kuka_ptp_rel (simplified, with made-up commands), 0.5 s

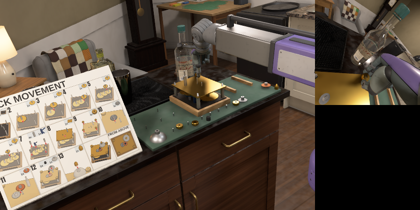R joints -23 94 199 -21 -63 39, 786 263 101, -1 2 -100, 98 -19 -1, 17, tips 15 31 121, 23 63 123, 6 64 122, -8 29 68, -17 30 59. Torso joints 710. Base. Camera -412 626 599, 88 -13 -45, -21 -97 -12

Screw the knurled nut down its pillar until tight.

PTP_REL {A1 -3.62, A2 -0.40, A3 99.6, A4 -10.60, A5 -34.70, A6 53.85}
GRIP(1.7)
SET_thumb({thumb_x 0.1, thumb_y -1.0, thumb_z 0.0})
SET_index({index_x 0.8, index_y 0.9, index_z -1.0})
SET_middle({middle_x 0.2, middle_y 1.4, middle_z 0.2})
SET_ring({ring_x -0.8, ring_y 0.8, ring_z -2.4})
SET_little({little_x -0.4, little_y 0.9, little_z -1.6})
